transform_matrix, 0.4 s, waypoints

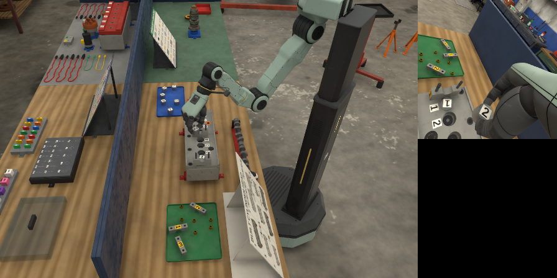R 283 587 252, 0 0 -100, 12 99 0, 15, tips 20 32 148, 21 79 150, 8 53 77, -14 51 68. Base. Camera -453 1496 1247, 44 -60 -67, -80 -60 2
matrix: -0.992 0.124 0.001 0.283 0.124 0.992 0.002 0.587 -0.001 0.002 -1.000 0.252; gripper: 0.015; thumb: 0.020 0.032 0.148; index: 0.021 0.079 0.150; middle: 0.008 0.053 0.077; ring: -0.014 0.051 0.068
base: 0.000 0.000 0.000

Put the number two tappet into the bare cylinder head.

matrix: -0.983 0.181 -0.002 0.247 0.181 0.983 0.003 0.594 0.002 0.002 -1.000 0.191; gripper: 0.000; thumb: 0.021 0.053 0.142; index: 0.024 0.058 0.143
